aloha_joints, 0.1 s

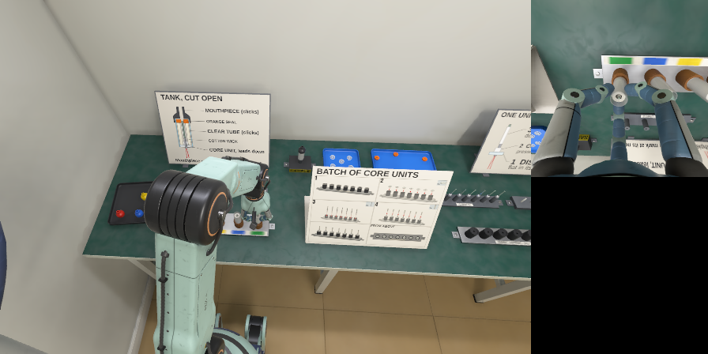R joints 14 18 116 2 38 -76, 391 -109 91, -2 -2 -100, 50 87 -2, 17, tips 0 -17 146, 14 9 146, -14 7 145. Torso joints 218. Base. Camera -31 -171 996, 54 4 -84, 4 -100 -2
[0.249, 0.311, 2.017, 0.036, 0.659, -1.322, 0.12, 0.000, -0.017, 0.146, 0.014, 0.009, 0.146, -0.014, 0.007, 0.145, 0.218, 0.000, 0.000, 0.000]

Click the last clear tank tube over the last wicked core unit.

[0.248, 0.319, 2.018, 0.037, 0.650, -1.322, 0.11, 0.000, 0.009, 0.131, -0.017, -0.010, 0.121, 0.017, -0.010, 0.121, 0.218, 0.000, 0.000, 0.000]
